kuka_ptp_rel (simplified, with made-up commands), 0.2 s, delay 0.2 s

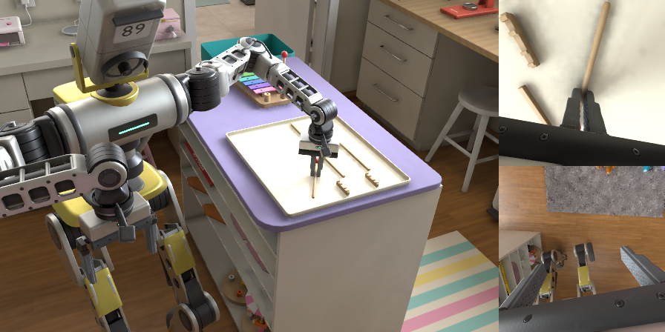R joints 111 50 -91 118 -71 97 -111, 363 -176 1018, 0 0 -100, 0 -100 0, 110. L joints 97 121 -115 115 -104 76 -52, 179 532 799, -4 3 -100, -75 -67 0, 7. Torso joints 361. Base. Camera 1034 -448 1719, -62 53 -58, 63 77 2

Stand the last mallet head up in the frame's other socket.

L: PTP_REL {A1 -0.69, A2 0.79, A3 4.22, A4 1.18, A5 1.70, A6 3.24, A7 -0.41}
L: GRIP(0.0)
